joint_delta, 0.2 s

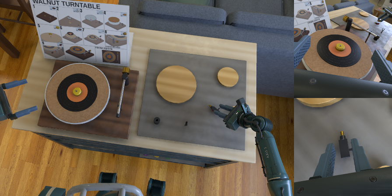R joints 108 71 -119 85 -44 50 -61, 541 -358 55, 41 58 -71, 81 -58 -1, 29. L joints 68 98 -61 96 -16 60 -74, 440 398 236, 55 -80 -24, -82 -57 0, 108. Torso joints 336. Base. Camera 195 -79 1137, 31 4 -95, 14 -99 0

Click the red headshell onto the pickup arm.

R489494499503500482503500
